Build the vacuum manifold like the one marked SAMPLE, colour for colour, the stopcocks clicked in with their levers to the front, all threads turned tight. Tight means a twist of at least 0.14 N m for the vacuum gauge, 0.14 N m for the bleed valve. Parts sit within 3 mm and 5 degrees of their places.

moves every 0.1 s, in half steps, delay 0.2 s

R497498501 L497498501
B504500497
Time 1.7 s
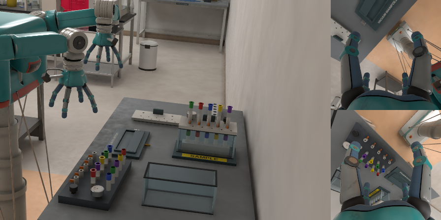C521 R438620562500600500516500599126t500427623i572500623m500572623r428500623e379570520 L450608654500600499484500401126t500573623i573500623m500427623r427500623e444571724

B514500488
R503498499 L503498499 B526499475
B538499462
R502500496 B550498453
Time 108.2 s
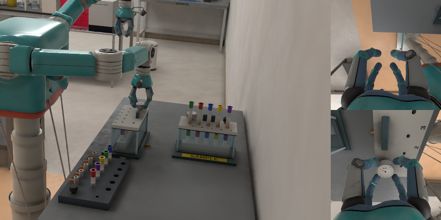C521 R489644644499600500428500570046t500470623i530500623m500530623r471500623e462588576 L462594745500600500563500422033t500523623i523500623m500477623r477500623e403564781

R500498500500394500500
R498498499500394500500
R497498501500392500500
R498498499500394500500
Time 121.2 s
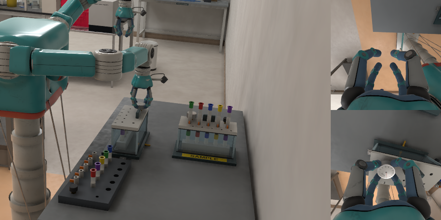C521 R489644644501600500430501429035t500477623i523500623m500525623r476500623e462588576 L462594745500600500563500423033t500523623i523500623m500477623r477500623e403564781

R495498502501604498500i481501491r520501491e499508497
R497498503501604498500i481501491r520501491
R497498503500604500500i481501491r520501491
R497498503500604500500i481501491r520501491
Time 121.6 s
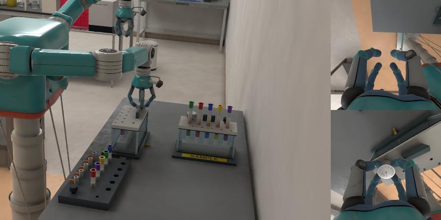C521 R489644644500600499400500498034t500477623i523500623m500525623r476500623e462588576 L462594745500600500563500422033t500523623i523500623m500477623r477500623e403564781

R497498503501606498500i481501491r520501491
R497498503501606498500i481501491r520501491
R497498501502604501500i481502491r520502491
R497498501502604501500i481502491r520502491
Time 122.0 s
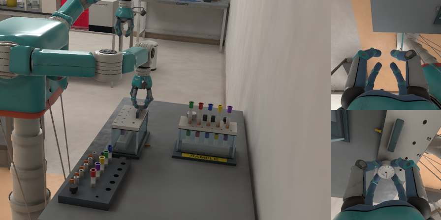C521 R489644644500600499427501568034t500477623i523500622m500525623r476500623e462588576 L462594745500600500563500422033t500523623i523500623m500477623r477500623e403564781

R499498502500582500500i481502491r520502491
R499498502498542499500i481502492r520502491
Ri481502491r520502491
Ri481502492r520502491
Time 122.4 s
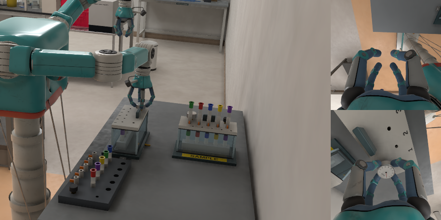C521 R489644644499600500489500599034t500477623i523500622m500525623r476500623e462588576 L462594745500600500563500423033t500523623i523500623m500477623r477500623e403564781

Ri481502491r520502491
Rt500506497i490501496m500489496r511501496
R499498502500498500500t500500499i499500500m500499500r501500500
R499498502500496500500t500498500i501500500m500501500r499500500
R499498502500496500500t500498500i502500500m500503500r497500500
R499498502500492500500t500497500i503500500m500504500r497500500
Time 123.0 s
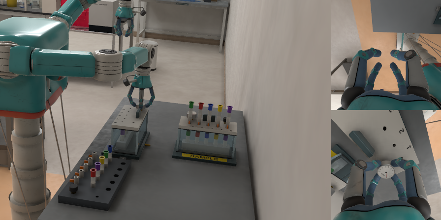C521 R489644644499600499494501600036t500476623i524500623m500526623r475500623e462588577 L462594745500600500563500423033t500523623i523500623m500477623r477500623e403564781

R499496502500484500500t500497500i503500500r497500500
R497494501500462500500i503500500m500501500
R498494499500428500500t500498500
R498496499500406500500t500498500i502500500m500501500r499500500
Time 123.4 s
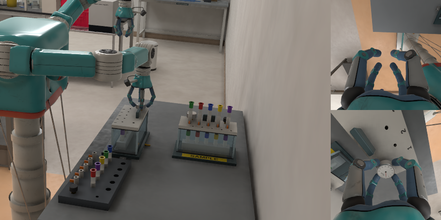C521 R489644644499600499487501599043t500473623i527500623m500529623r472500623e462588577 L462594745500600500563500423033t500523623i523500623m500477623r477500623e403564781

R498498499500398500500
R498498499500398500500
R500498500500398500500i501500500
R500498500500396500500
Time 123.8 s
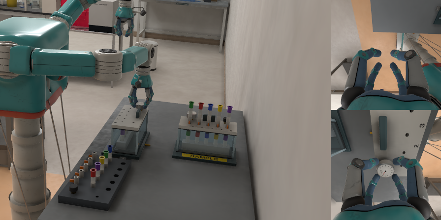C521 R489644644500600499432500573046t500471623i529500623m500530623r470500623e462588577 L462594745500600500563500422033t500523623i523500623m500477623r477500623e403564781

R498498499500398500500
R498496499500398500500
R498496499500396500500
R498498499500396500500
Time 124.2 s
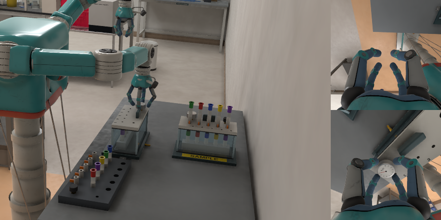C521 R489644644500600500400500506047t500470623i530500623m500531623r470500623e462588576 L462594745500600500563500422033t500523623i523500623m500477623r477500623e403564781

R498498499498398499500
R498498499498398499500
R497496501500398500500
R499498502500398500500
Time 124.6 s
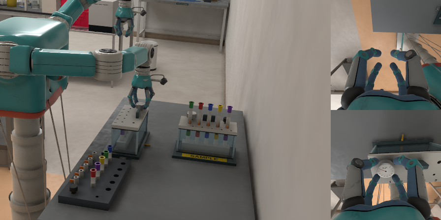C521 R489644644500600500423500436047t500470623i530500623m500531623r470500623e462588576 L462594745500600500563500422033t500523623i523500623m500477623r477500623e403564781

R500498500500396500500
R498498499499396502500
R498496499499398502500
R498496499500398500500
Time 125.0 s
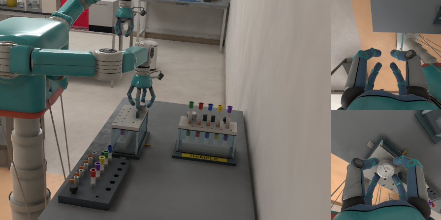C521 R489644644501600500488500401047t500470623i530500623m500531623r470500623e462588576 L462594745500600500563500422033t500523623i523500623m500477623r477500623e403564781

R500498500500398500500
R500498500500396500500
R497498501500396500500
R497498501500420500500
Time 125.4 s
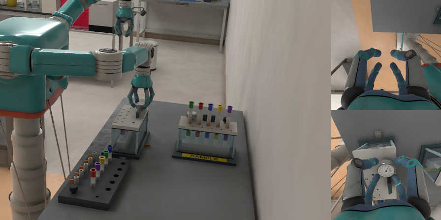C521 R489644644500600500559500420047t500470623i530500623m500531623r470500623e462588576 L462594745500600500563500422033t500523623i523500623m500477623r477500623e403564781

R498498499500460500500
hold
hold
hold
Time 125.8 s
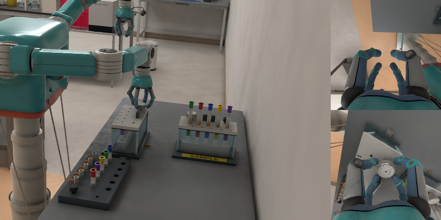C521 R489644644500600501593500463047t500470623i530500623m500531623r470500623e462588576 L462594745500600500563500423033t500523623i523500623m500477623r477500623e403564781

R500496500500504500500t500504500i495500500m500495500r505500500
R500496500500506500500
R497496501500508500500r505500500
R497498501500514500500t500504500i495500500m500495500r505500500
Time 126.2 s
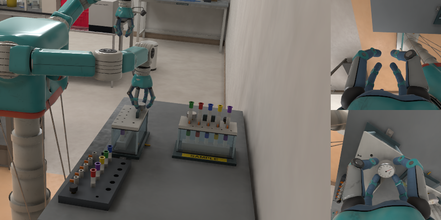C521 R489644644500600501593501463046t500471623i529500623m500530623r471500623e462588576 L462594745500600500563500422033t500523623i523500623m500477623r477500623e403564781

R497498501500524500500t500504500i495500500m500495500r506500500e500508500
R498500499500536500500t500502501i499500500m500499500r501500500
R498500499500564500500t500504498i493500497m500493497r509500496
R498500499500592500500t500509496i485500494m500485494r516500493
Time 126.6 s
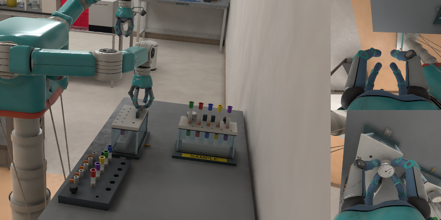C521 R489644644500600501588501453037t500475623i525500624m500525623r475500624e462588576 L462594745500600500563500423033t500523623i523500623m500477623r477500623e403564781

R498498499501604498500t500511495i482500492m500483492r519500491
R498498499501606498500r517500492
R498498499500608500500t500508497i486500494m500487495r514500494
R498496499500608500500
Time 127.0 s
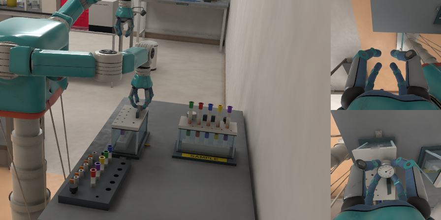C521 R489644644500600501547501411034t500476623i524500623m500524623r476500623e462588576 L462594745500600500563500423033t500523623i523500623m500477623r477500623e403564781

R497496501500608500500
R497498501500606500500
R498498499500606500500
R498496499500602500500
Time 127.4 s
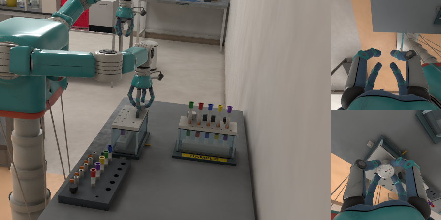C521 R489644644500600500470500405034t500476623i524500623m500524623r476500623e462588576 L462594745500600500563500422033t500523623i523500623m500477623r477500623e403564781

R498496499500580500500
R497498501500556500500
R497498501500544500500
R497496501500540500500t500509496i485500494r515500494
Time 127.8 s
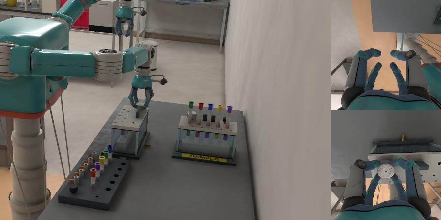C521 R489644644500600500415500447034t500476623i524500623m500524623r476500623e462588576 L462594745500600500563500422033t500523623i523500623m500477623r477500623e403564781

R497496501500540500500t500510496i483500493m500484494r517500493
R497496501501540498500t500511495i481500492m500482493r519500492
R497496501501530498500t500512495i481500491m500482492r519500491
R498496499500492500500
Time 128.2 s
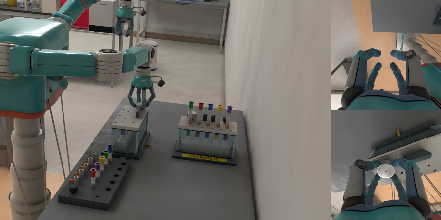C521 R489644644500600500403500475034t500476622i524500623m500524623r477500623e462588576 L462594745500600500563500422033t500523623i523500623m500477623r477500623e403564781

hold
hold
hold
hold
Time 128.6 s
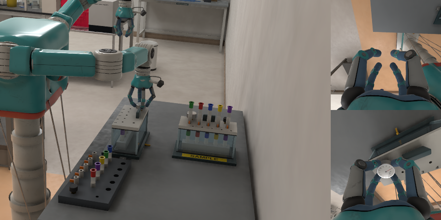C521 R489644644500600500402500479034t500476623i524500623m500524623r477500623e462588576 L462594745500600500563500423033t500523623i523500623m500477623r477500623e403564781

R497496501500498500500t500509497i486500495m500487495r514500495
Rt500503499i496500499m500496499r504500499
Rt500499500i501500500m500501500r499500500
Rt500498500i502500500m500502500r498500500
R497500501500500500500t500497499i503500499m500505500r494500500
R498492499t500496499i504500499m500506500r493500500
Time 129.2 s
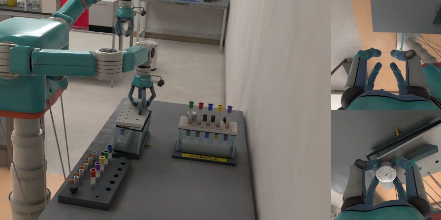C521 R489644644500600500402500479034t500475623i525500623m500523622r478500622e462588576 L462594745500600500563500422033t500523623i523500623m500477623r477500623e403564781

R497474497t500494500i506500499m500508500r492500500
R496454494i505500499
R489448475i503500500
R482452452500498500500i501500500
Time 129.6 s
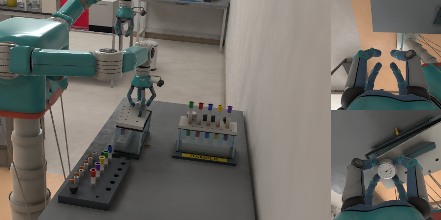C521 R489643644500600500402500479045t500470622i530500623m500529623r471500623e462587576 L462594745500600500563500423033t500523623i523500623m500477623r477500623e403564781

R471474423
R464500405500496500500
R459514396
R458516393499496502500
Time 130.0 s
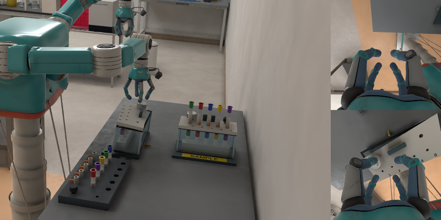C521 R485634634500600500403500478052t500468623i533500623m500533623r467500623e462582565 L462594745500600500563500422033t500523623i523500623m500477623r477500623e403564781

R460514394499496502500
R460514394499496502500
R459516396499496502500
R459516396500496500500
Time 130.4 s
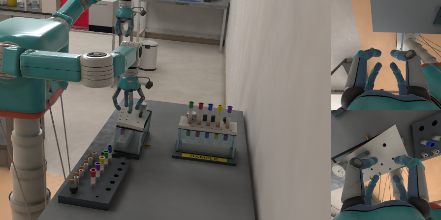C521 R477638612500600500403500475052t500468623i533500623m500533623r467500623e457584541 L462594745500600500563500423033t500523623i523500623m500477623r477500623e403564781

R461514397500496500500
R460514394499496502500
R459516396499496502500
R459516396
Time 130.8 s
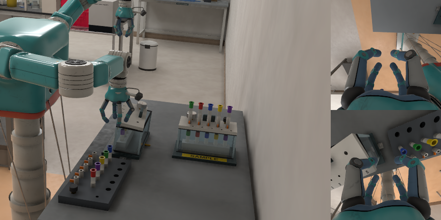C521 R469641589501600500404501472052t500468623i533500623m500533623r467500623e445585520 L462594745500600500563500423033t500523623i523500623m500477623r477500623e403564781

R462514395500496500500
R462514395500496500500
R460514394500496500500
R460514394500496500500
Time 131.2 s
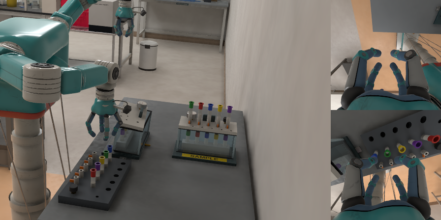C521 R461645566500600500405500470052t500468623i533500623m500533623r467500623e426583503 L462594745500600500563500423033t500523623i523500623m500477623r477500623e403564781

R461514397
R461516397498496499500
R463518402
R467520413499496502500
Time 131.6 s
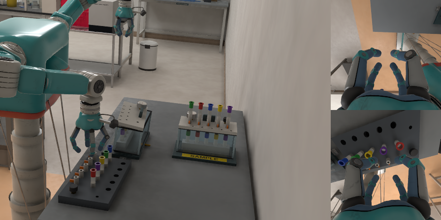C521 R453649544500600501406500467052t500468623i533500623m500533623r467500623e403577494 L462594745500600500563500423033t500523623i523500623m500477623r477500623e403564781

R477522439
R487522466
R495514487
hold
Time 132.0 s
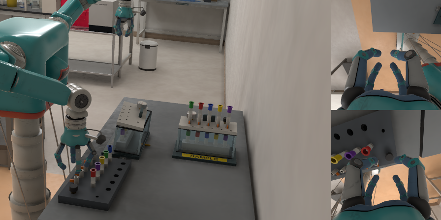C521 R446654526500600500406500465052t500468623i533500623m500533623r467500623e389571493 L462594745500600500563500422033t500523623i523500623m500477623r477500623e403564781

R498498499
hold
hold
hold
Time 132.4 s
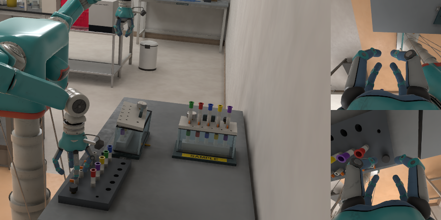C521 R446656524500600500406500465052t500468623i533500623m500533623r467500623e388571493 L462594745500600500563500422033t500523623i523500623m500477623r477500623e403564781

R500516500t500504500i495500500m500496500r504500500
R502536501
R500546500501502498500t500504500r504500500
R500546500t500504500i495500500m500496500r504500500
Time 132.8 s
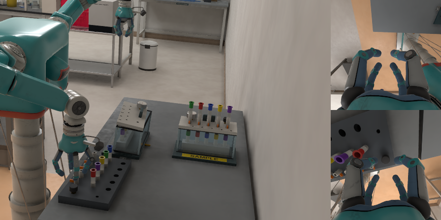C521 R446658524499600500406499465049t500469623i531500623m500532623r469500623e388572493 L462594745500600500563500423033t500523623i523500623m500477623r477500623e403564781

R497540501t500501500i499500500m500499500r501500500
R499530502t500503499i494500499m500495499r506500499
R500514500t500501500i499500500m500498500r502500500
Rt500503499i495500498m500495499r505500498
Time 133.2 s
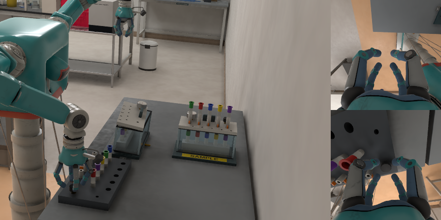C521 R446668524500600500406500465042t500473623i527500623m500528623r472500623e392576492 L462594745500600500563500423033t500523623i523500623m500477623r477500623e403564781

R498498499t500508498i488500496m500489497r511500496
Rt500501500i497500500m500498500r502500500
Rt500505499i493500498m500493498r508500498
Rt500495502i508500503m500506502r493500503
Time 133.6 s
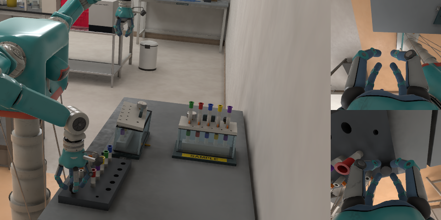C521 R446669524500600500406500466029t500478621i520500621m500521621r480500620e393578492 L462594745500600500563500423033t500523623i523500623m500477623r477500623e403564781

Rt500502501i499500502m500499502r500500502
Ri504500502r496500502
Rr498500501
Rt500504500m500495500
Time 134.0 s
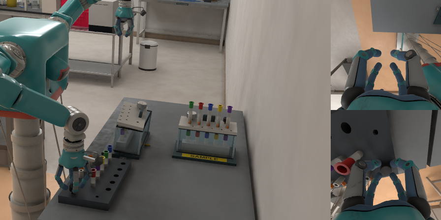C521 R446669524500600500406500466031t500478623i522500623m500522623r478500623e393578492 L462594745500600500563500423033t500523623i523500623m500477623r477500623e403564781

Rt500504500m500495500
Rm500495500
Rt500502499i495500498m500495498r505500498
Rt500508496i486500494m500487493r514500494
Rt500514493i479500490m500479488r522500490
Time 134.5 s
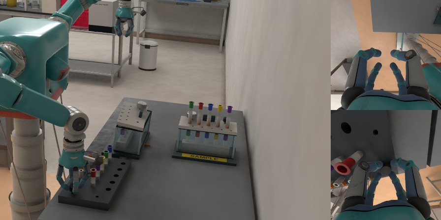C521 R446669524500600500406500466023t500482623i523500623m500518624r476500623e393578492 L462594745500600500563500422033t500523623i523500623m500477623r477500623e403564781

Rt500515491i481500490m500479487r519500490
R499486502t500515492i484500492m500480488r516500492
R499464502
R500440504500490500500
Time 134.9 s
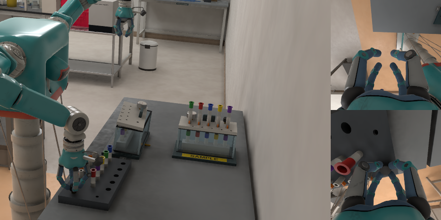C521 R446669524500600500406500466020t500482623i517500621m500516622r483500621e393578492 L462594745500600500563500422033t500523623i523500623m500477623r477500623e403564781

R505424509500474500500
R510424522500454500500
R517430536500436500500
R522442547500424500500
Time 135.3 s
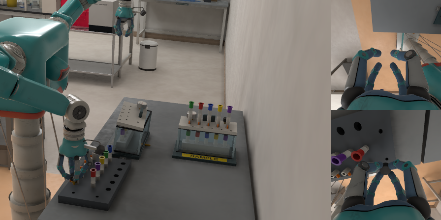C521 R446658525500600500410500457020t500482622i517500621m500516622r483500621e389573493 L462594745500600500563500423033t500523623i523500623m500477623r477500623e403564781

R526456558500420500500e548508506
R531468567500420500500
R532478571500420500500
R532486571502420501500
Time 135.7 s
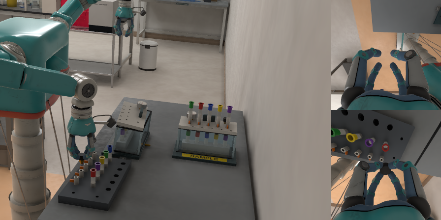C521 R451646535501600500443500418020t500482622i517500621m500516622r483500621e394572493 L462594745500600500563500423033t500523623i523500623m500477623r477500623e403564781

R532488571502420501500
R533488572500420500500
R533490572500420500500t500515492i484499492m500481489r516499492
R533490572501422498500i484499492r516499492
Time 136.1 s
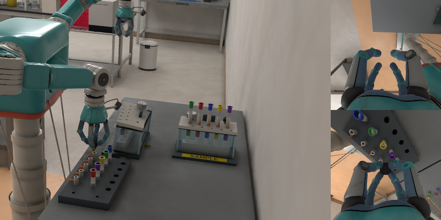C521 R458643550500600501500501400020t500482622i517500621m500516622r483500621e410577496 L462594745500600500563500423033t500523623i523500623m500477623r477500623e404564781

R532490571501420498500i484498492r516498492e573510542
R532490571500420500500i484498492r516498492
R531488573500420500500i485498492r516498492
R531490573500420500500i485498492r516498492
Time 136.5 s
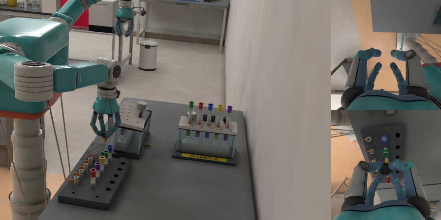C521 R465641565500600501556500417020t500482622i517500621m500516622r483500621e426582504 L462594745500600500563500422033t500523623i523500623m500477623r477500623e404564781

R532490571501420498500i485498492r516498492
R533490572501420498500i485498492r516498492
R533488572500420500500i485498492r516498492
R532488571500420500500i485498492r516498492
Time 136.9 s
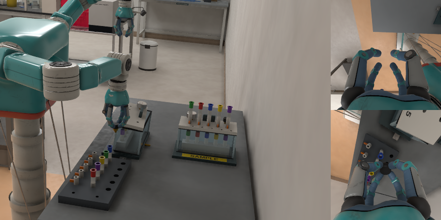C521 R472639581500600501593500462020t500482622i517500621m500516622r483500621e441584515 L462594745500600500563500422033t500523623i523500623m500477623r477500623e403564781

R532490571501420498500i485498492r516498492
R532492571501422498500t500516491i485498492r516498492
R532496571498420499500i485497492r515497492
R526504560498436499500i485497492r515497492
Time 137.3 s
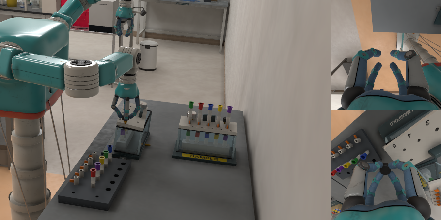C521 R479638597500600501598500520020t500482622i517500621m500516622r483500621e451586529 L462594745500600500563500423033t500523623i523500623m500477623r477500623e403564781

R517512541501466498500i485497492r516497492
R508514521501488498500i485497492r516497492
Ri485497492r516497492
Ri485497492r516497492
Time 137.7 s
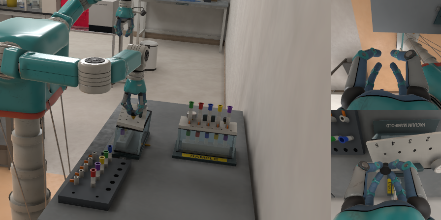C521 R484639609500600500580500560020t500482622i517500621m500516622r483500621e457587541 L462594745500600500563500423033t500523623i523500623m500477623r477500623e403564781

Ri485497492r515497492
Ri485497492r515497492
Ri485497492r516497492
Ri485497492r516497492
Ri485497492r515497492
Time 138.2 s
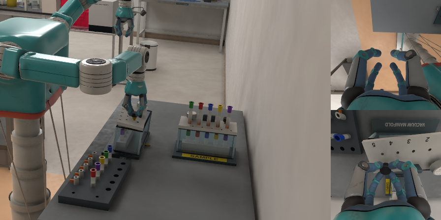C521 R485640610501600500579499561020t500482622i517500621m500516622r483500621e458588542 L462594745500600500563500423033t500523623i523500623m500477623r477500623e404564781

Ri485496492r515496492
R498486499i485496492r515496492 Lt500505500i505500500m500495500r495500500
R498464499i485496492r516496492
R494442493500510500500i485496492r516496492 Lm500496500
R489432480500528500500i485496492m500481490r515496492
R482446463500548500500i485496492r515496492 L501500487
